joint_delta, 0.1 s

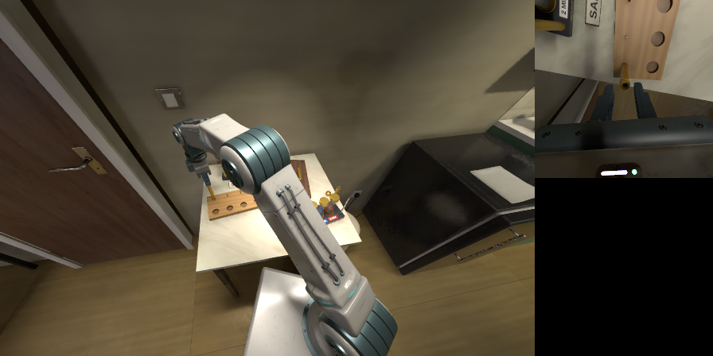R joints -56 43 -1 71 1 66 106, 413 510 153, 0 -1 -100, -78 -63 0, 27. Torso joints 503. Base. Head 13 48. Camera 1 167 693, 65 15 -74, 22 -98 0

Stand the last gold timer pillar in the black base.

R500503500502500495500500 B500500500
